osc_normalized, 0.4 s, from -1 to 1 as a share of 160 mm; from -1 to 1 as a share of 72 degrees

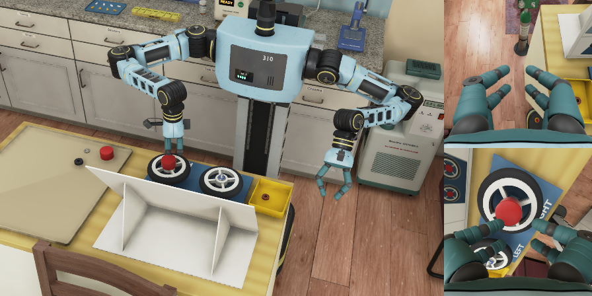R 438 -176 125, 0 0 -100, -91 -41 -1, 36, tips 19 -26 110, 19 26 111, -19 27 112, -19 -27 111. L 469 332 141, 65 -1 -76, -1 -100 1, 24, tips 19 20 130, 19 -21 131, -19 -20 131, -19 20 131. Base. Camera 1494 293 1112, -73 -21 -64, -31 95 4

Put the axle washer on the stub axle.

[-0.036, -0.605, -0.004, 0.005, -0.003, -0.057, 0.60, 0.001, 0.049, -0.025, 0.000, -0.052, -0.024, 0.000, -0.060, -0.023, 0.000, 0.053, -0.022, -0.001, -0.002, 0.001, 0.000, 0.000, 0.000, 0.57, 0.000, 0.000, 0.000, 0.000, 0.000, 0.000, 0.000, 0.000, 0.000, 0.000, 0.000, 0.000, 0.000, 0.000, 0.000]
